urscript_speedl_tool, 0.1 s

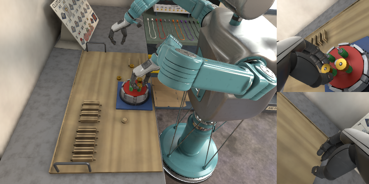R -67 582 945, 0 100 0, -100 0 -5, 26, tips 15 26 125, 24 68 125, 6 67 125. L 54 592 618, -1 100 -1, 93 1 38, 18, tips 15 -30 124, 24 -63 125, 6 -62 125. Base. Camera 1552, 6 72 69, 100 -8 0

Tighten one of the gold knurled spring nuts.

speedl(in_tool([0.000, 0.000, 0.000, 0.00, 0.00, 0.00]), a=5) # right
rq_move(185) # right
set_thumb([0.000, 0.000, 0.000]) # right
set_index([0.000, 0.000, 0.000]) # right
set_middle([0.000, 0.000, 0.000]) # right
speedl(in_tool([0.000, 0.000, 0.000, 0.00, 0.00, 0.26]), a=5) # left
rq_move(250) # left
set_thumb([-0.002, -0.031, -0.013]) # left
set_index([-0.006, 0.017, -0.001]) # left
set_middle([0.008, 0.010, -0.007]) # left
set_base([0.000, 0.000, 0.00])
